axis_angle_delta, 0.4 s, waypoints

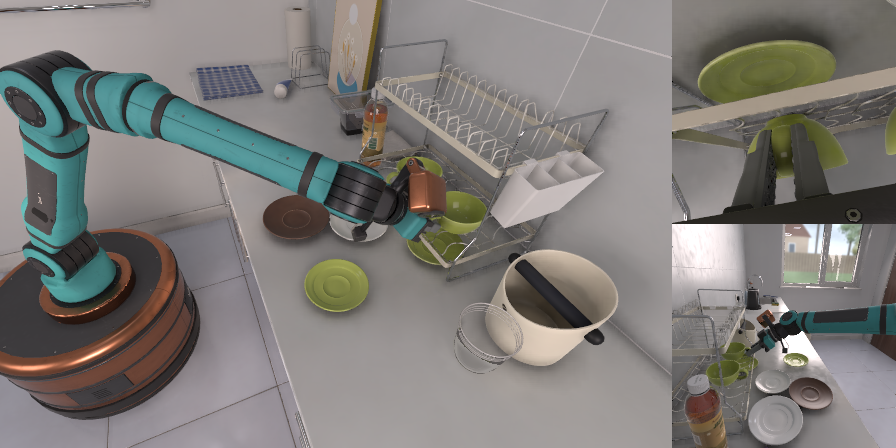R 1048 201 928, 57 58 -58, -71 70 -1, 14. Camera 1044 -343 1388, -25 69 -68, 93 37 2

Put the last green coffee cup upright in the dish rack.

position: 0.1 0.0 -0.1; rotation: -0.90 0.44 0.00 0.6; gripper: 3.7
